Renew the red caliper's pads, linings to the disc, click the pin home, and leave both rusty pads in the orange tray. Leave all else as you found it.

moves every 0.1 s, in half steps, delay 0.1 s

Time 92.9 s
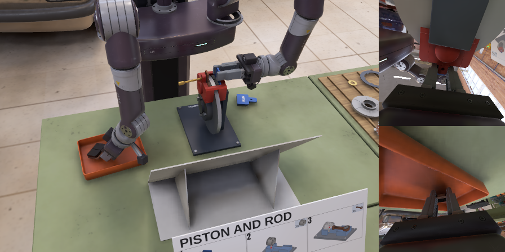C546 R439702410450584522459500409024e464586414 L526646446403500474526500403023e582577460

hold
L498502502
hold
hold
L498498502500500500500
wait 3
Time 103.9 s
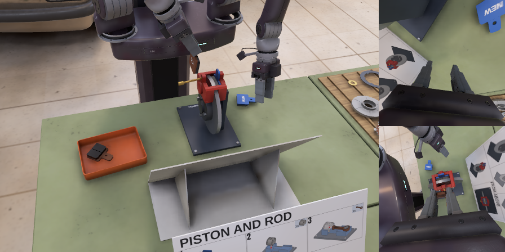C546 R506622440543589516521507402024e451528476 L570674451508595470566518573045e563550471

R436520472501508538500 L509500547526478500500
R436530474499508538500 L511502547526476502500
R438540474498510536500 L509506547522476507500
R440550474499510538500 L505510548521476511500
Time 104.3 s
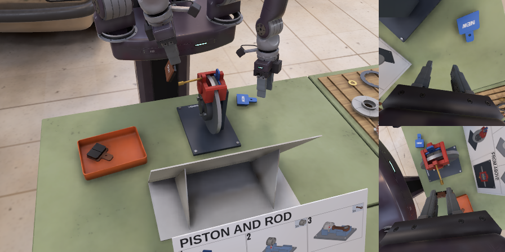C546 R493627435521597514513512402024e453528473 L572675460511599488553505584045e563549472

R440560476497510538500 L503514548517478513500
R440570476497510538500 L503518546515478515500
R442578476496510536500 L499522542513478517500
R444586476496510536500 L497526538511478519500
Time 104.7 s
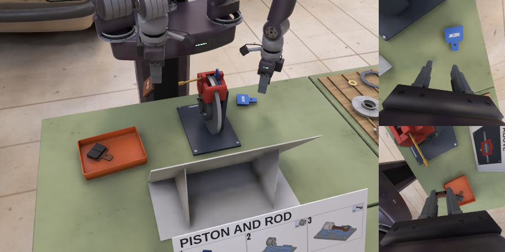C546 R480640429494599513502513401024e459532462 L573678470501600502538498593045e570551472

R444592478494510536500 L494530536507478522500
R445592480494510536500 L490534535506476524500
R445592480494510536500 L488536533502476526500
R445592480495510538500 L488536527500478526500
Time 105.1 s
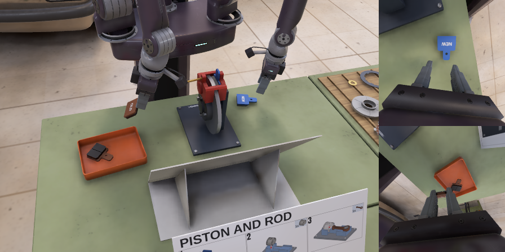C546 R467663423465593512490509401024e472549440 L572686478481598506519497598045e579562480

R447594480495510538500 L489530519499482520500
R449590479494510534500 L493522515499488514500
R457572485496508528500 L495510508498494506500
R467550492497504520500
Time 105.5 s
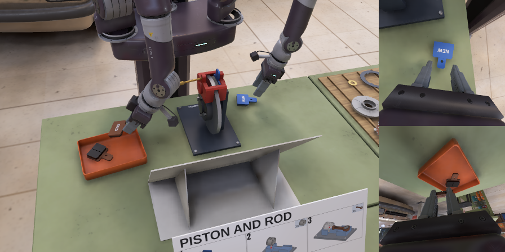C546 R457681418445582513482503402024e479567428 L571692482467594503508500600045e585568483

R482524497497502510500
hold
hold
hold
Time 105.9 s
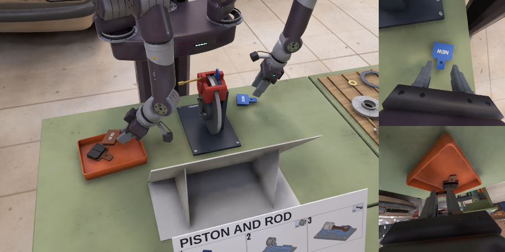C546 R453688417438577513479500402024e480576424 L570692482467594502507501600045e585569484

R498500500500500502500
R498502500500504502500
R502502500500510502500
R504506498502518504500 L498504502
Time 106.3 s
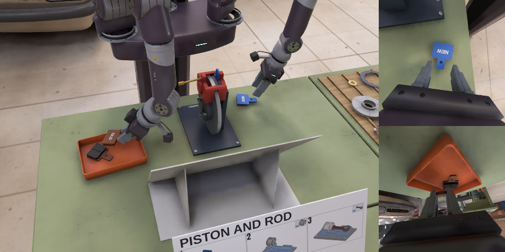C546 R453688417438577514477500403024e480577423 L570692482467594502508501600045e585569483

R506512496502526504500 L498516502
R504522496502524504500 L498530500500498500500
R502538498500514502500 L496542500
R500542500 L496542500500498500500
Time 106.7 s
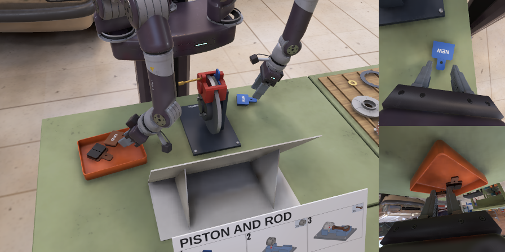C546 R454691416439575525462500407024e480582420 L570696482466594502507500600045e586572483

R498532502500502500500 L496534502
R498520502 L496522502
R498512502 L498510500
hold
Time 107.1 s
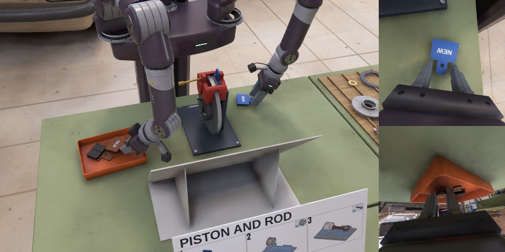C546 R454699416439575527459500409024e480590418 L570704482466594502506500600045e588581482

hold
hold
R498498502500500500514 L500500502500500500460
L498500502500500500460
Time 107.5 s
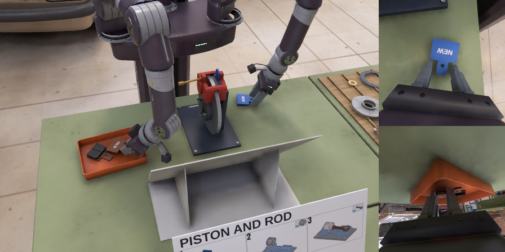C546 R454700416439575527459500409026e480590418 L570704482466594502506500600043e588581482

L498498500500500500472
R498500500
hold
hold
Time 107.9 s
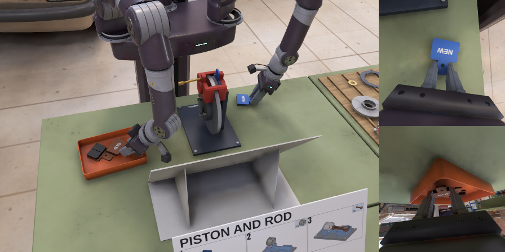C546 R454700416439575527459500409038e480590418 L570705482466594502506500600023e588581481

hold
R502480500 L498480502
R504458498498500498500 L500462498500500498500
R500438494498502494500 L503450486499498492500
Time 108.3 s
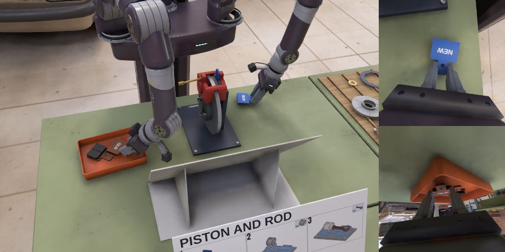C546 R455695415440575527460500409038e480586419 L570701481467594502506500600023e587577482

R489428489499502490500 L508444471499498486500
R469428482499504482500 L515450453496498476500
R452434475496506474500 L520464439496496468500
R440436472494508468500 L523468430496496464500
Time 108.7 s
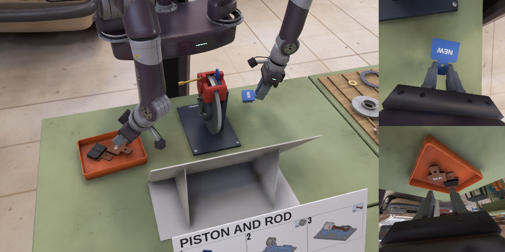C546 R451682412449582527458503409038e473573421 L573691473481598500504501600023e579567479

R434436468490508469500 L527468428496496464500
R430434467486506469500 L527468428494496464500
R430434467482504471500 L527468428493496462500
R427434465478502473500 L529466428495496462500
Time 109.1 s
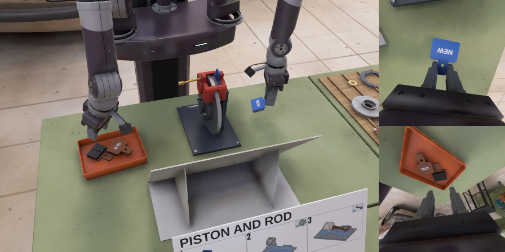C546 R437668405472594521454506411038e452555426 L579685457509600496501504600023e568560470

R429434463476502478500 L527466428495498462500
R444446470481500483500 L527466428495498462500
R459460481485500489500 L527464428495496462500
R479478489492500495500 L520462437496496464500
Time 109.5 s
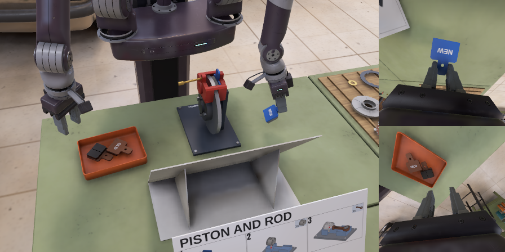C546 R422655397489599504454499411038e437544438 L585677439541591494500507600023e556556456

R494492498 L512458443496496466500
L503452454498496468500
L494446464498496470500
L482438475498494472500
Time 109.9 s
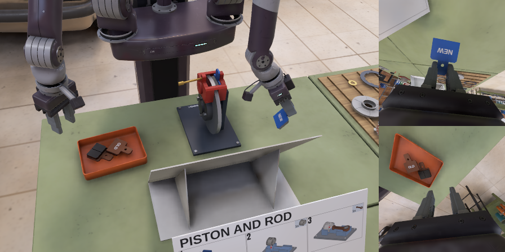C546 R421654396490599503454498411038e436543439 L586668429559580494498509600023e549556453

L471434486500494474500
L458432497503494478500
L448430507503492480500
L439428518505492482500
